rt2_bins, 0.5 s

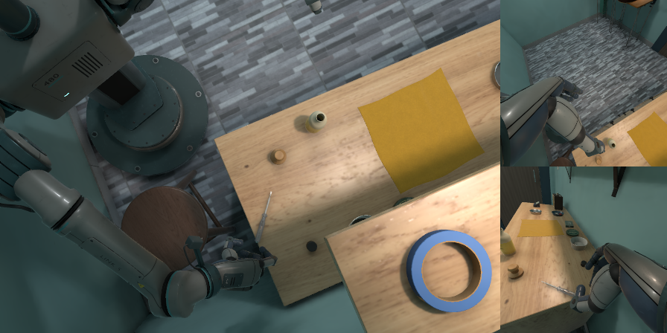R 649 50 125, -21 42 -88, 83 55 6, 17, tips 16 23 104, 17 73 106, 6 36 87, -8 31 78, -19 32 71. L 381 361 478, 44 22 -87, 86 -37 34, 93, tips 15 10 122, 21 -103 119, 4 -105 123, -13 -106 119, -28 -102 98. Camera 563 115 1001, -5 5 -100, 65 76 0

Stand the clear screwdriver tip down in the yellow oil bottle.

0 133 138 82 120 134 129 208 128 128 128 128 128 128 128 128 128 128 128 128 128 128 128 128 128 128 128 128 128 0 128 128 128 128 128 128 128 128 128 128 128 128 128 128 128
